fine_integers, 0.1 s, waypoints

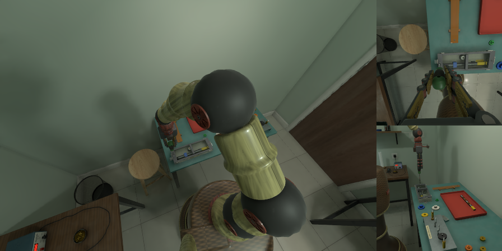R 441 232 968, 0 1 -100, 20 -98 -1, 31. Base. Camera 45 184 1745, 55 -8 -83, -15 -99 0
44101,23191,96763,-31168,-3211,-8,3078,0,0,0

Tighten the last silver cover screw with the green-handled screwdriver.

44065,22898,96492,-31293,1711,-3,147,79,-36,0
